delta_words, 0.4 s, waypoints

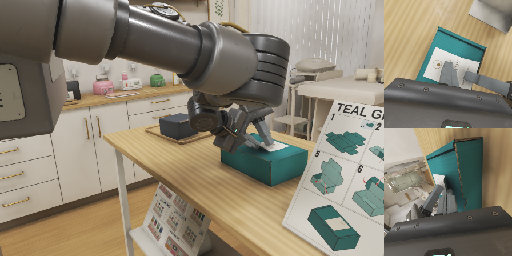R 162 291 820, 70 58 43, -49 82 -30, 0. L 209 294 848, 37 84 -41, -75 1 -67, 0. Base. Camera 1271, -1 28 96, 100 5 0

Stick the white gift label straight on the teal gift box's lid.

R away 1 tipaway 0 open 12 L left 1 down 7 tipleft 1 B500500500
